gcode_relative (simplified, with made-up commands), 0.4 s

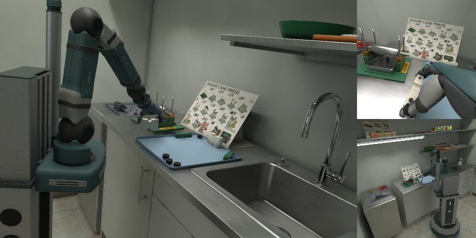R 325 377 996, -14 50 -86, 96 28 0, 86, tips 16 -3 124, 22 98 125, 4 98 126. Base. Camera 224 -979 1371, 17 95 -25, 98 -14 12

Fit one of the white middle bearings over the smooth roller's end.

G91 G1 X0.2 Y-1.2 Z0.4 A0.0 B0.0 C0.0 S71.2
M100 (base) 0.0 0.0 1.0
